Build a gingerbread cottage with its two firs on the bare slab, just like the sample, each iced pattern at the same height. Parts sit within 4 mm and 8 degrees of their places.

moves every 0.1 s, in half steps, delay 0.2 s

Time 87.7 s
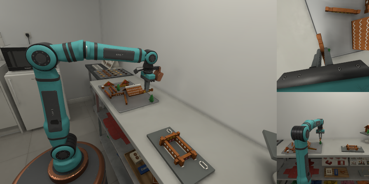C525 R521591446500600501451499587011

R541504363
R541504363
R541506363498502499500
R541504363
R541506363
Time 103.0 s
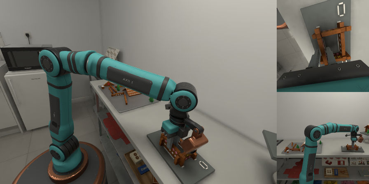C525 R543606344500600500589500546024

R466430561501492498500
R448448595500490500504
R437468616500490500500
R435484624500492500500
R433492628500492500500
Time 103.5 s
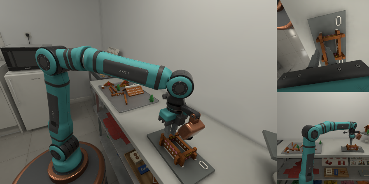C525 R538596351500600500587500549024

R431496627500492500500
R431496629500490500500
R432498627503490499500
R431498629503492499500
R432498628503492499500
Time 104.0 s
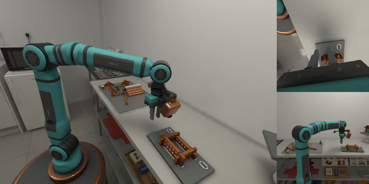C525 R525594377500600499584500554028

R431496629500492500500
R432498628502490501500
R432496629502490501500
R432498629502492501500
R432498629503492500500
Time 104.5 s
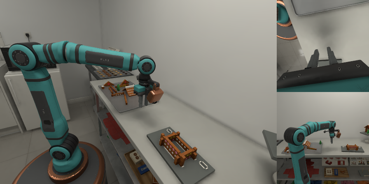C525 R512594404500600499580500559028

R432498629503492500500
R432496630503490500500
R432498630502492501500
R432498631502492501500
R431498628502492501500
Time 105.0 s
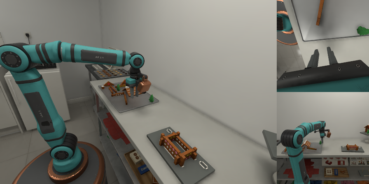C525 R498594430501600500576500564028

R432498629502490501500
R432498630503490500500
R431498630503490500500
R433498630503492500500
R433498631501492501500
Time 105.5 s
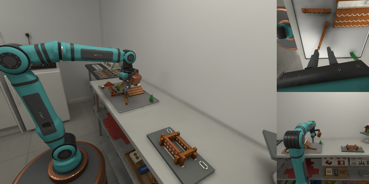C525 R485594457500600499572500569028

R434498630501492501500
R433498629501492501500
R434504626501490501500
R439514619501490501500
R448524598501490501500
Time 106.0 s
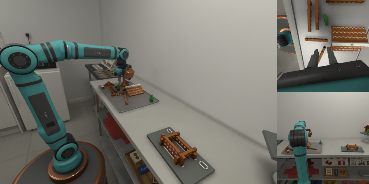C525 R471594483501600499568500573028

R464534566
R480530535503496500500
R492520515
hold
hold
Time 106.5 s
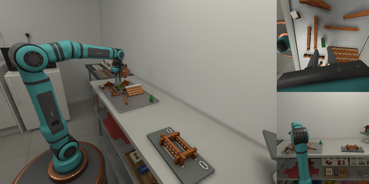C525 R462599502500600499564500577028

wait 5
R500498497
hold
hold
hold
R499516498
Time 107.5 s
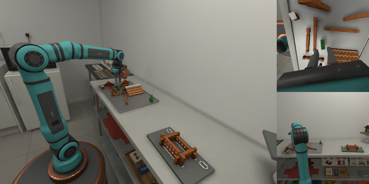C525 R462600502500600500563500577028

R499534498
R500546500
R500544500
R499532498
R499520498
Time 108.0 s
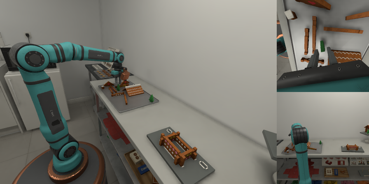C525 R462605503500600500563500577028

hold
hold
R499500498
R499498498500500500488
hold
hold
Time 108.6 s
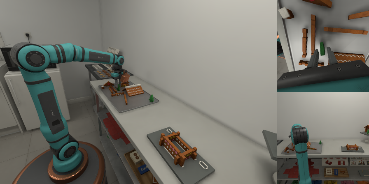C525 R462609503500600500563500577028

hold
R499498498500500500484
hold
hold
hold
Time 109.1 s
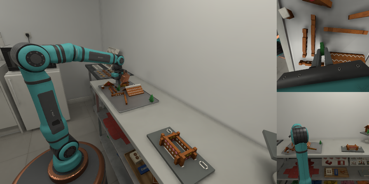C525 R462609503500600500563500577011

R499482498
R499454498
R504422492
R512398477500502500500
R529398453500506500500
R549420424500510500500
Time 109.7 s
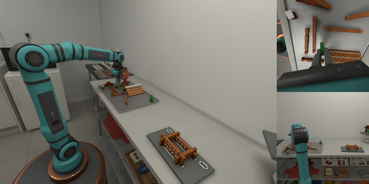C525 R462601502500600500563500577011

R565448401500510500500
R575472388500510500500
R577488383499510499500
R580498380499510499500
R578502379499510499500
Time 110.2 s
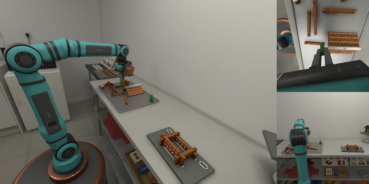C525 R473588485500600501568500573011

R580504378499510499500
R578506380499510499500
R580506380499510499500
R580506380499510499500
R580506381499510499500
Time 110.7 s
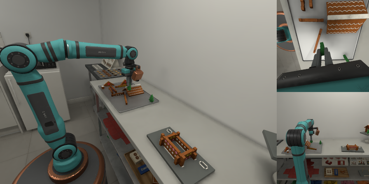C525 R490589461500600501573499568011

R578508379497510497500
R581510379496510499500
R581510380497510500500
R580508380498510499500
R579508381498510499500
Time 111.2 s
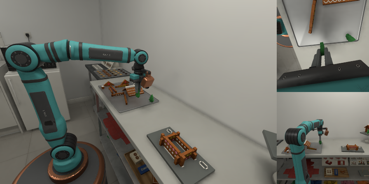C525 R506591437500600501578500563011

R577508380498510499500
R578508379498510499500
R580508380498510499500
R580508380498510499500
R579508382498510499500
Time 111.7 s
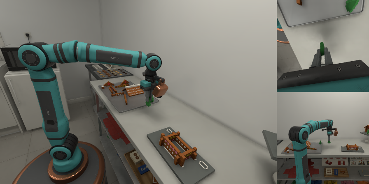C525 R523592413500600501582500557011

R579510382498510499500
R578510382498510499500
R575518387498512499500
R569530394498512499500
R553540417498510499500
